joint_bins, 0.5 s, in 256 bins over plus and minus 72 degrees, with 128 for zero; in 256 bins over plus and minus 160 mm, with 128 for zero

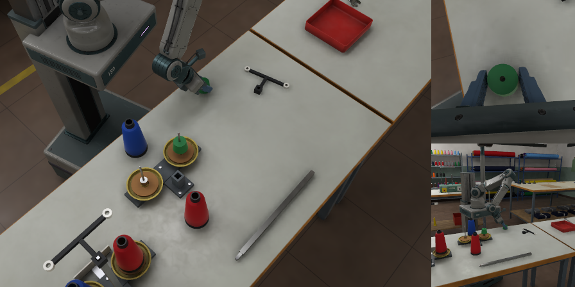R joints -37 59 -48 138 111 74 15, 431 76 30, 25 53 -81, 90 -44 -1, 44. Torso joints 537. Base. Camera 911 -770 1264, -23 46 -86, 89 46 0

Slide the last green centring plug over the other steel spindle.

130 109 108 131 118 119 158 78 127 128 128 128
